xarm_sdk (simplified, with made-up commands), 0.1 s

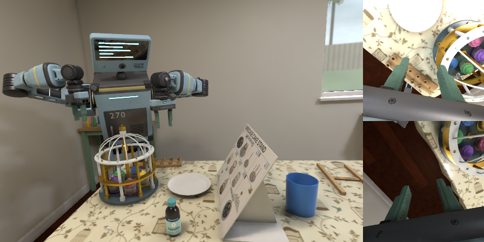R 396 -202 342, -1 1 -100, 69 72 0, 46. L 505 175 286, 0 0 -100, 18 -98 0, 50. Base. Camera 1389 22 470, -95 26 -19, 27 96 -6
right.set_servo_cartesian([396.4, -201.8, 342.2, -179.8, -0.6, 136.3])
right.set_gripper_position(357)
left.set_servo_cartesian([505.2, 174.5, 285.7, -179.9, -0.1, 10.1])
left.set_gripper_position(387)
base.move(0.0, 0.0, 0.0)

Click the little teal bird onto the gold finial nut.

right.set_servo_cartesian([396.4, -201.8, 342.6, -179.8, -0.6, 136.3])
left.set_servo_cartesian([501.8, 220.8, 268.7, -179.9, -0.1, 26.1])
base.move(0.1, 0.2, 0.0)
